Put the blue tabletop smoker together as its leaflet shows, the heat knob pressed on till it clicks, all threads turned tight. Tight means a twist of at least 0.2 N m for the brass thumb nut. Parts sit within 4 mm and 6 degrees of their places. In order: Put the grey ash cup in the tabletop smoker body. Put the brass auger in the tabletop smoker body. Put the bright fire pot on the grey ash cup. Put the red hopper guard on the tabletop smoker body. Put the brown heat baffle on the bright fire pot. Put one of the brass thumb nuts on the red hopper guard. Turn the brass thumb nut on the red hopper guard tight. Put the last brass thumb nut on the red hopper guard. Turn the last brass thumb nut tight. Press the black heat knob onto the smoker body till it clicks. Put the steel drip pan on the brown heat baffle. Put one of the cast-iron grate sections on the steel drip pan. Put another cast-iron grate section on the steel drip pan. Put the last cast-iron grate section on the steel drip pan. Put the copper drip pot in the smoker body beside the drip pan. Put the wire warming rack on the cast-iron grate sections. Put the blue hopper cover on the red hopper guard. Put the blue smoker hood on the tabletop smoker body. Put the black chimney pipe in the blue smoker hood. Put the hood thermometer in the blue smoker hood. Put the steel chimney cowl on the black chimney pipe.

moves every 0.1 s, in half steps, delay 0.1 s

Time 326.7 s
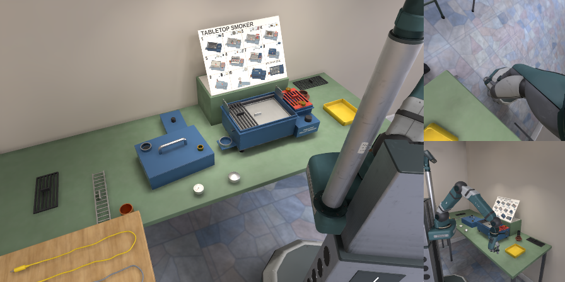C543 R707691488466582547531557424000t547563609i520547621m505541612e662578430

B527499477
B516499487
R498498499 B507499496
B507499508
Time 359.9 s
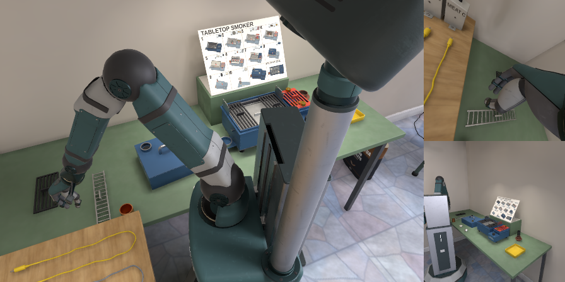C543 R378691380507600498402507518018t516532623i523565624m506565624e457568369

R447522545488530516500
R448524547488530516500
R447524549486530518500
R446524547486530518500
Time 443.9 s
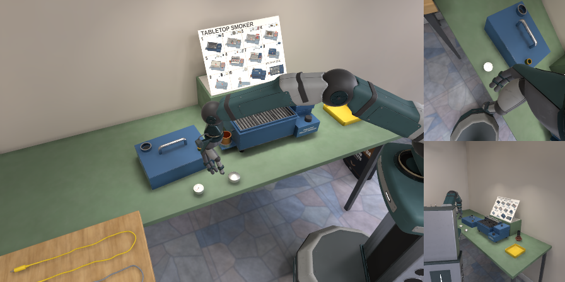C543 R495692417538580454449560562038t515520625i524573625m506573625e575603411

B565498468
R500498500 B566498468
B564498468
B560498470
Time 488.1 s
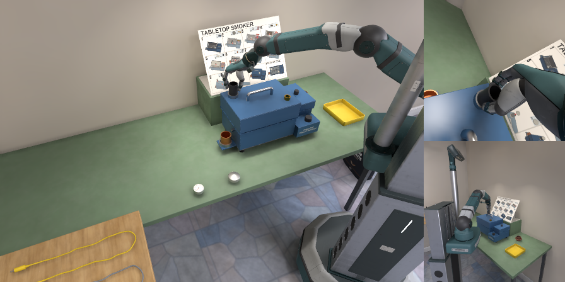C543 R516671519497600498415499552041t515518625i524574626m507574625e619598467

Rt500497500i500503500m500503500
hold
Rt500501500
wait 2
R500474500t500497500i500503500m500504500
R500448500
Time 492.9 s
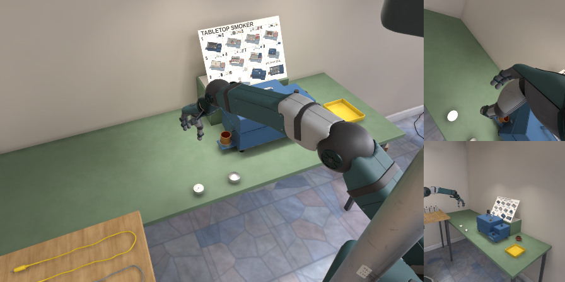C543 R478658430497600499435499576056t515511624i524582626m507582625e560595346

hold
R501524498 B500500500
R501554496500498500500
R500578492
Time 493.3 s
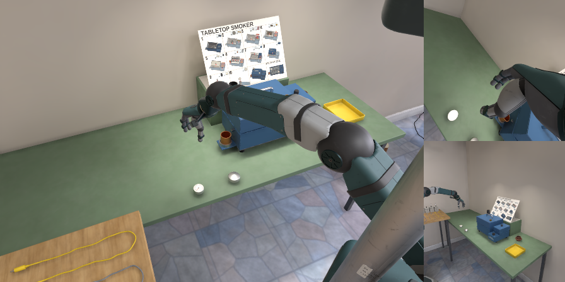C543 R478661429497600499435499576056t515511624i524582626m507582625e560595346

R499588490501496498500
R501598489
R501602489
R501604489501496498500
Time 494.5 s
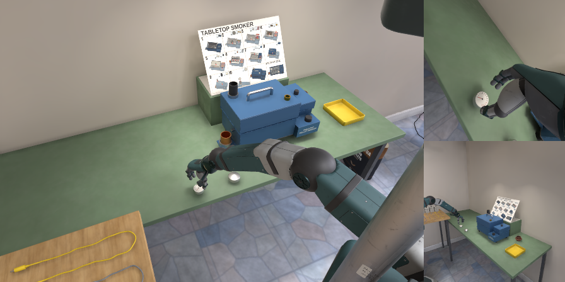C543 R478720424500600500431500572056t515511624i524582626m507582625e552618352

R502508499
hold
hold
R500510500
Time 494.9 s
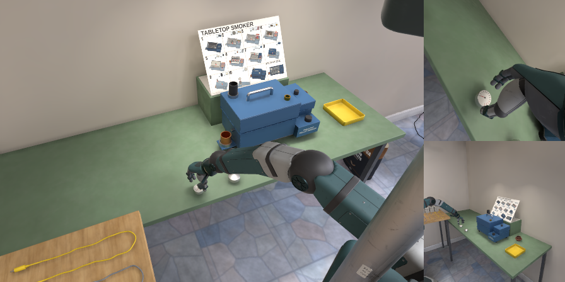C543 R478722424500600500431500572056t515511624i524582626m507582625e552621353

R500524500
R500532500
R498530501
R500526500
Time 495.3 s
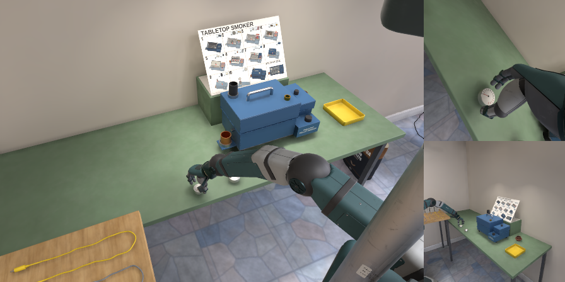C543 R478728424500600500431500572056t515511624i524582626m507582625e551625353

R500518500
R502510499
hold
hold
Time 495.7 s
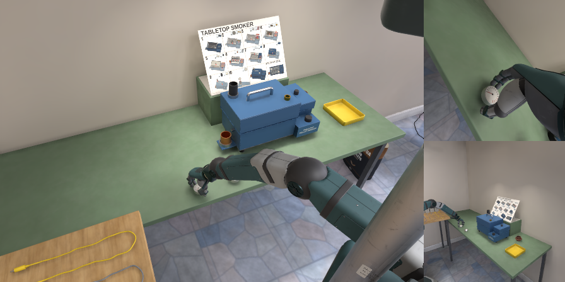C543 R478731424500600500431500572056t515511624i524582626m507582625e551628354

hold
Rt500506500i500495500m500495500
hold
Ri500495500
Rt500504500i500494500m500495500
Rt500504500i500494500m500495500
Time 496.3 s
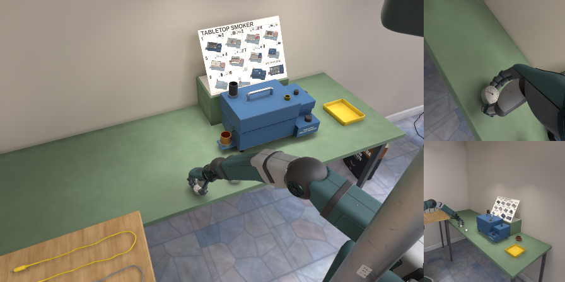C543 R478731424500600500431500572046t515516624i524577626m507578625e551627354

Ri500494500
Rt500499500i500499500m500495500
Rm500495500
Rt501505499i499496499m500499499
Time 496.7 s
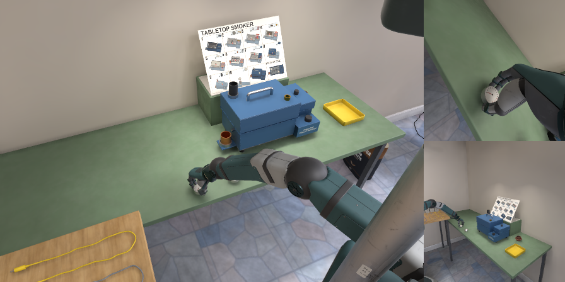C543 R478731424500600500431500572040t515518625i524573626m507573625e551627354

Rt502519496i499490498m500495498
Rt502525494i498487497m499492497
Rt502523495
Ri498487497m499490497
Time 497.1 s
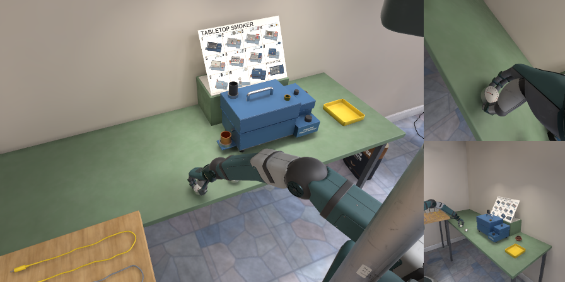C543 R478731424500600500431500572037t515520624i524572625m507572625e551627354

hold
hold
R504474499
R512448497
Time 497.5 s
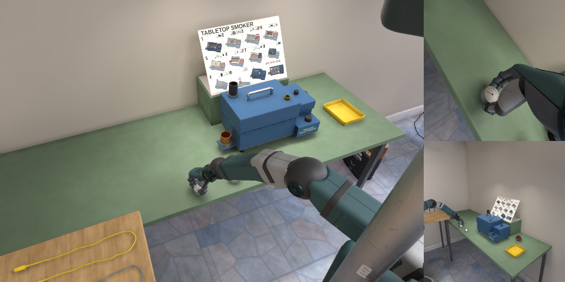C543 R478730424500600500431500572037t515520624i524572625m506571625e551627354

R531430494500502500500t501524494i499486497
R551428489500504500500
R569432486500506500500t502525494m500490497
R583440485500508500500t503528492i498484496m500488496
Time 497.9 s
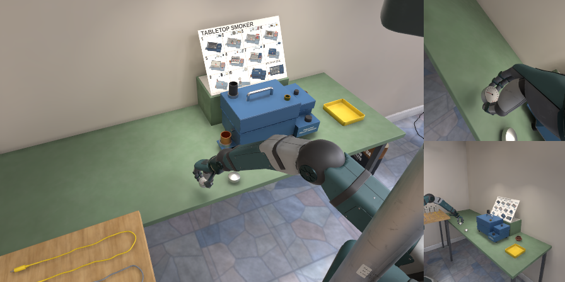C543 R486716422500600501432499574036t514520624i524571626m506571625e555612352

R591444485498510499500t503531491i498483496m500487496
R593446482498510499500
R593448482498510499500
R593450484498512499500t504531491i497483495
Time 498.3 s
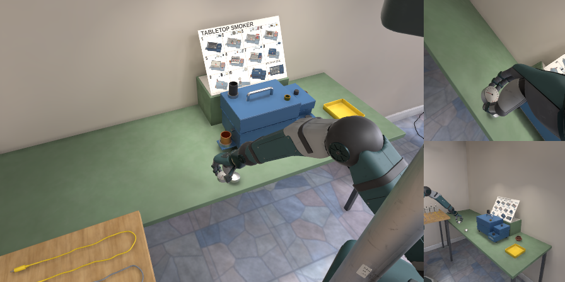C543 R505704419499600501438499578036t513520624i525571626m506571625e565593348

R593450484499512498500
R595448484499512498500
R595448484499512498500
R594448486498514499500
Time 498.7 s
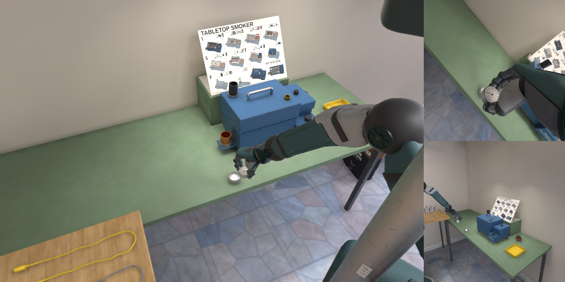C543 R525693415500600501445499584036t513520624i524571626m506571625e576579342

R594448486498514499500
R595448484499514498500
R595448484499516498500
R595448486498516499500
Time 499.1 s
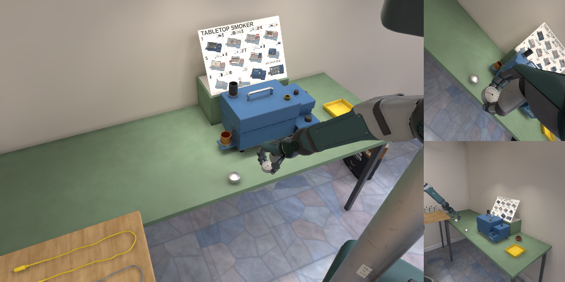C543 R544682411500600501454499589036t513520624i524571626m506571625e588568333

R595450486498518499500
R595450486499518498500
R593450484499518498500
R587452486499518498500
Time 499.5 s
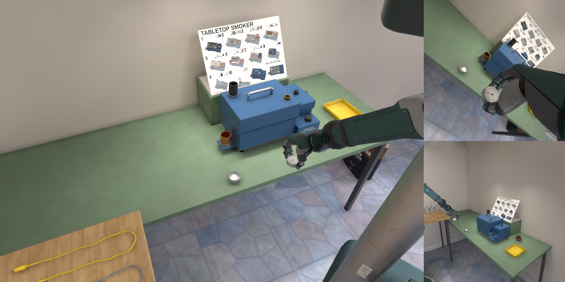C543 R564671408500600500466500594036t513520624i524571626m506571625e598560322

R576460489499516498500
R562468492499512498500
R538482496
Rt505531490
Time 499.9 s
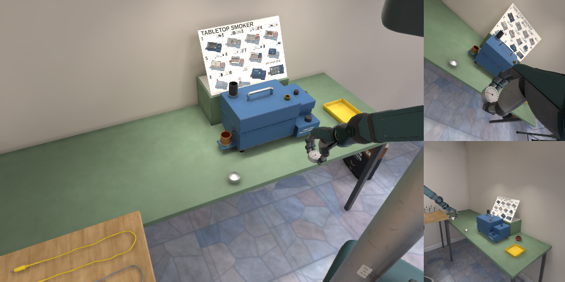C543 R578663406500600501476499597036t513520624i524571626m506571625e605557311

hold
hold
hold
R502498499500502500500
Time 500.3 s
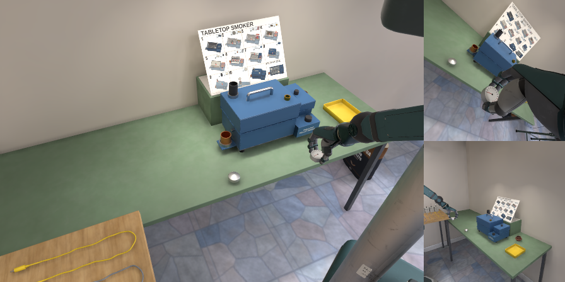C543 R578663406501600500476500597036t515520624i524571626m506571625e605557310

B502500501
R500500500 B507500504
B514500508
B522500512
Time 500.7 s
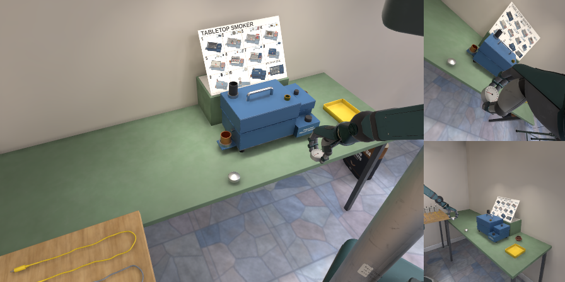C543 R579663407500600500476500597036t515520624i524571626m506571625e606557311

B530500516
B537501520
B543501524
R498500501500500500500 B549501527
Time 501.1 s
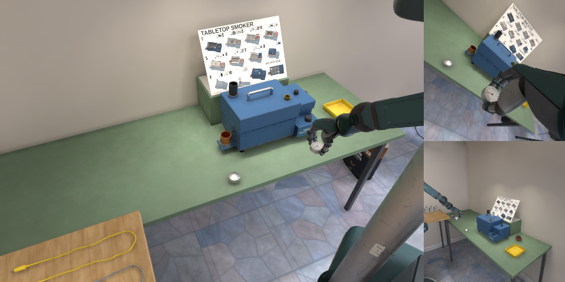C543 R581663416500600500470500595036t515520624i524571626m506571625e612557321

B554501529
B559502533
B564502535
B567502536
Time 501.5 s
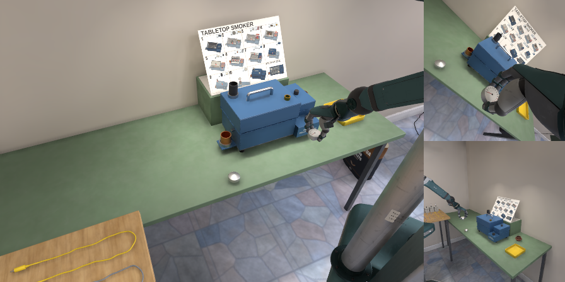C543 R582663433500600500461500592036t515520624i524571626m506571625e622557341

B570502537
B571503539
B572503540
B572503538
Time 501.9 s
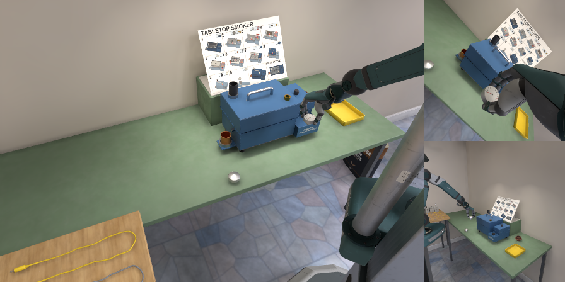C543 R583663455500600500451500587036t515520624i524571626m506571625e633557367

B571503537
B570503537
B567502535
B563502533
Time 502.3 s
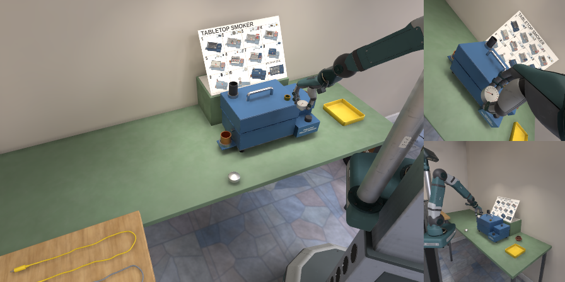C543 R581663477500600500441500581036t515520624i524571626m506571625e641557395

B559502533
B555502530
B550502526
B544501523
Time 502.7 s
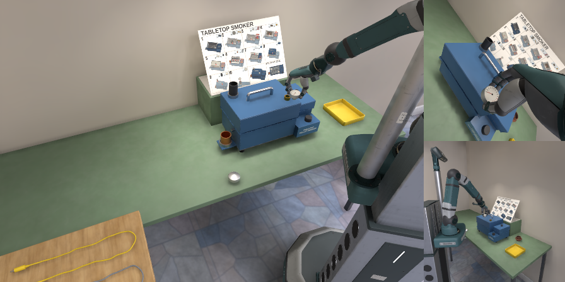C543 R577663494500600500434500575036t515520624i524571626m506571625e645557420

B537501519
B531501516
R502498499t503530491i498482495 B523501512
B515501507
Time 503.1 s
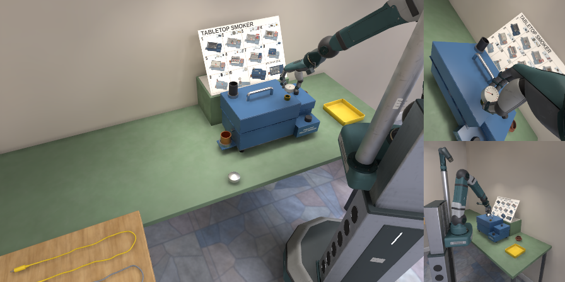C543 R574663505500600500430500571036t515520624i524571626m506571625e646557436

B508500504
hold
Rt502527493i498484496m500489497
Rt502521495i498487496m500491497
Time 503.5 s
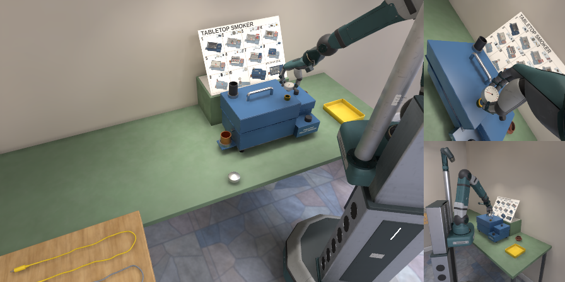C543 R574663507500600500429500571036t515520624i524571626m506571625e647557440

R500500500
Ri498487497
hold
hold
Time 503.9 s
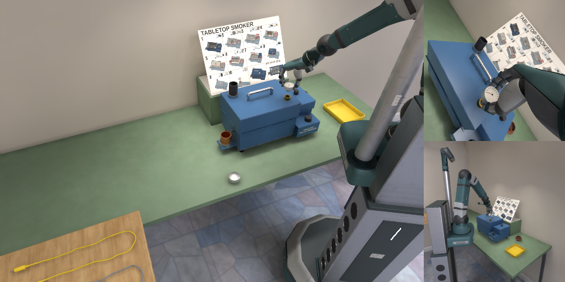C543 R574663507500600500429500570036t514520624i524571625m506571625e647557440

hold
R507518513501500498500
R512536524
R509538518501502498500
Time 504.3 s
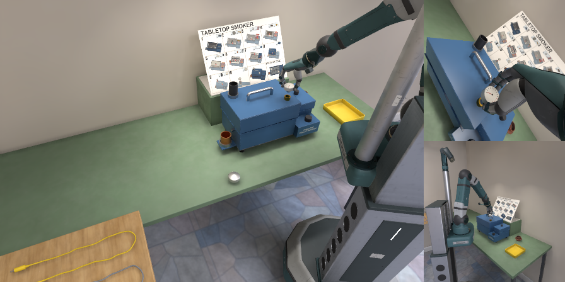C543 R575666509501600501429500570036t514520624i524571626m506571625e646557441

R504528507
R502514501
R502506499
hold
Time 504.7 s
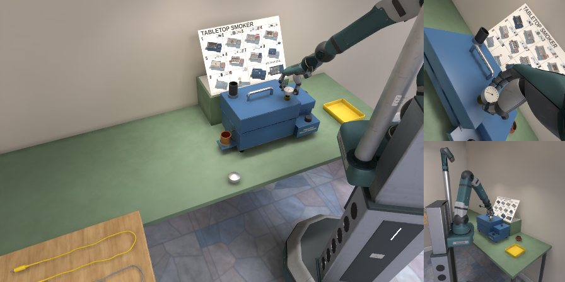C543 R576671510502600501429500571036t514520624i524571626m506571625e642558445

hold
hold
R501504502
R501508502501502502500
R501510502
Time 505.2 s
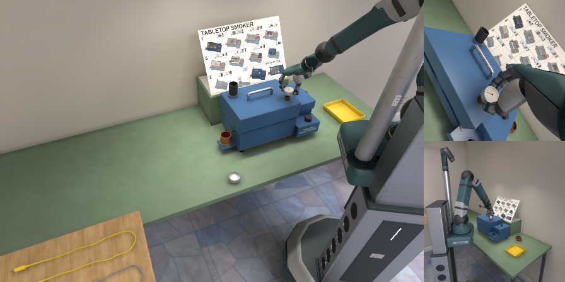C543 R576671510502600501429500571036t514520624i524571626m506571625e642558445

R501510502
R501512502500502500500
R501512502
R500512500
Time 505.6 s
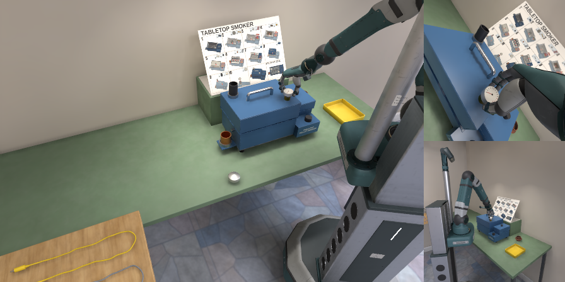C543 R576674511501600501430500572036t514520624i524571626m506571625e641559446

R500510500
R500510500
hold
R500502500
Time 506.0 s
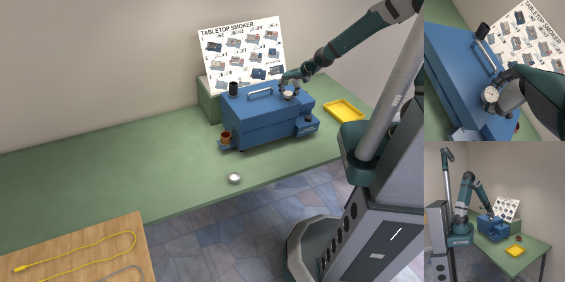C543 R576676511501600501430500572036t514520624i524571626m506571625e640560448

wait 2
Rt502514498i499492499m500495499
Rt500502500i500499500m500499500
Rt500498500i500502500m500502500
Rt500497500i500504500m500504500
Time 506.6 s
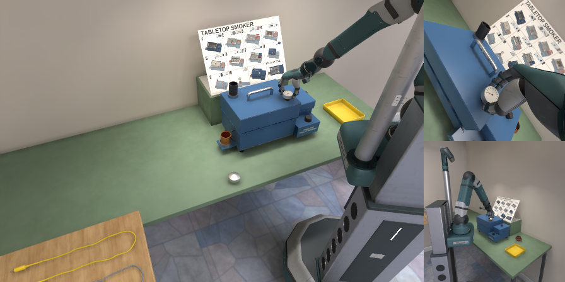C543 R575676511501600501430500572038t514519624i524571626m506572625e640560448

Rt500494500i500508500m500507500
Rt501494500i500508500m500507500
Rt501497500i499505500m500504500
Rt501500500
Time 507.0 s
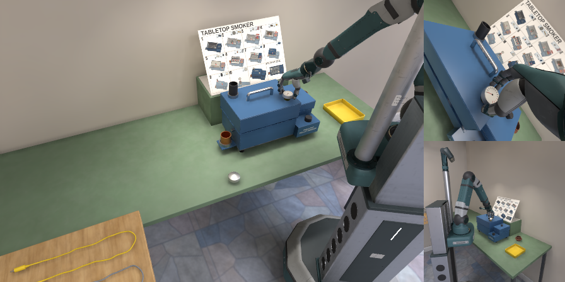C543 R575676511501600501430500572050t514513624i524579626m506578625e639560448

Ri500499500
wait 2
R499474498500500500500t500494500i500506500m500507500
R494446493
R479436474500494500500
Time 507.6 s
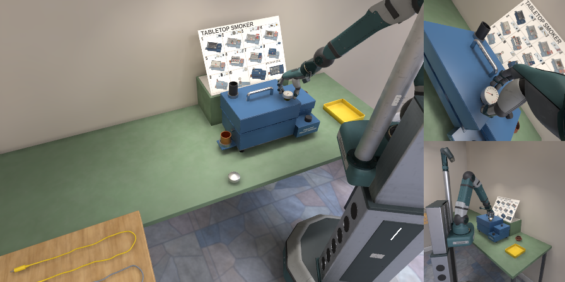C543 R575674511501600501430500572053t515513624i524581626m507581625e641559447

R461444454500486500500
R444474436500480500500
R433506424500476500500
R428526420498474501500
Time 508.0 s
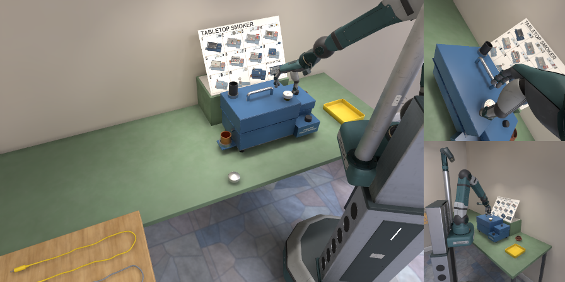C543 R568664502500600501424499565063t515508624i524586626m507586625e645557440

R427532418498476501500
R426534414498476501500
R428536413498476501500
R428542415499476502500
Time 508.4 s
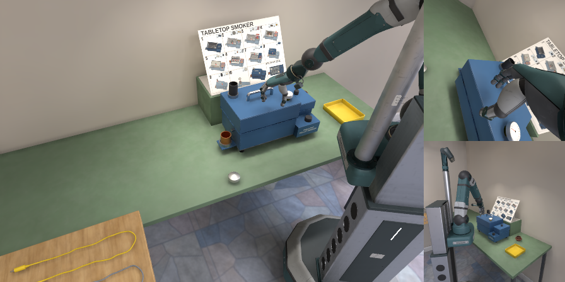C543 R554670486501600501413500550063t515508624i524586626m507586625e637559440

R431548419501478502500
R434558422498480501500
R437564425498482501500
R440570429499482502500
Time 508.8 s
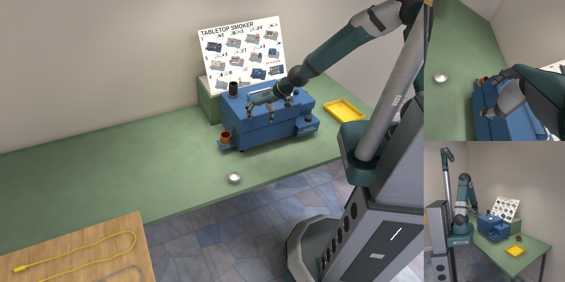C543 R540680469501600501406500535063t515508624i524586626m507586625e624563440

R443574432501484502500
R446576434499484502500
R448578433498486501500
R448578435498486501500
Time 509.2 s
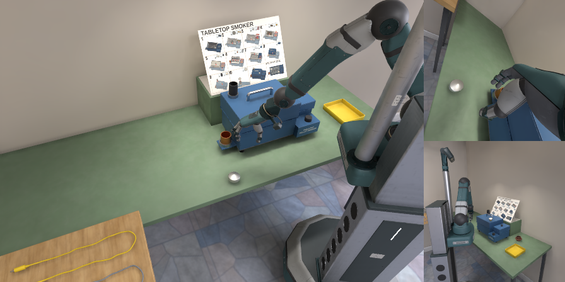C543 R527695455500600500403500523063t515508624i524586626m507586625e608573439

R451580438501486502500
R460580448501490502500
R470576462499492502500
R482564478
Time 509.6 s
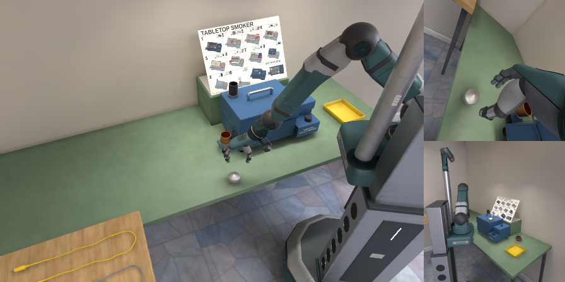C543 R517712443501600500401501514063t515508624i524586626m507586625e594586436

R493550487
R498528494
hold
hold
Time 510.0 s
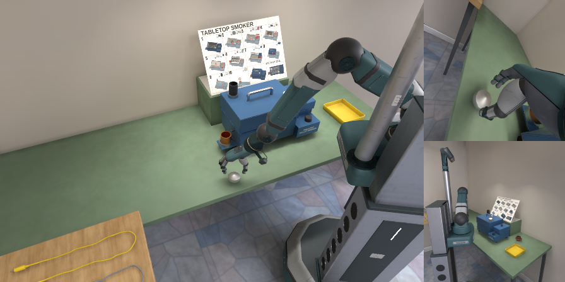C543 R515723440500600500401500512063t515508624i524586626m507586625e588594435

hold
hold
R500512500
R501526502
R499532502502498499500
